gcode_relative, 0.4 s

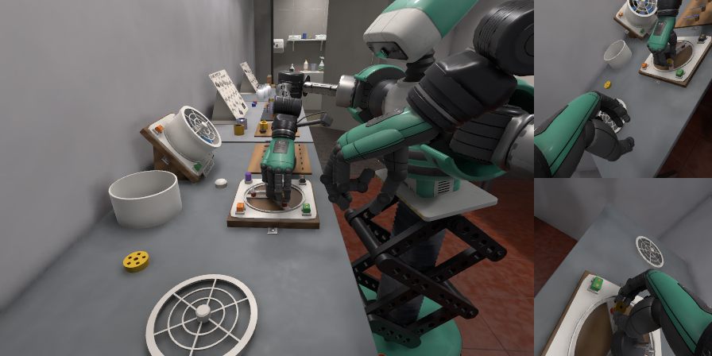R 420 78 908, -1 1 -100, 33 94 0, 12, tips 16 34 123, 23 62 125, 6 61 124, -10 40 61, -21 40 55. L 365 357 1048, 0 -1 -100, -82 58 0, 24, tips 15 -27 124, 24 -67 125, 6 -66 125, -10 -41 66, -21 -39 60. Camera 523 656 1237, -9 -90 -43, -99 11 -1

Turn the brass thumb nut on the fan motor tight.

T1 G91 G1 X0.7 Y1.2 Z-1.3 A-0.5 B0.4 C-46.0 S0.6
T1 M100 (thumb) -0.1 -1.0 1.4
T1 M100 (middle) -0.6 1.2 0.4
T1 M100 (ring) 0.8 0.0 -1.6
T1 M100 (little) -0.5 1.3 -2.6
T2 G91 G1 X-0.1 Y0.2 Z0.0 A0.0 B0.0 C0.0 S24.3
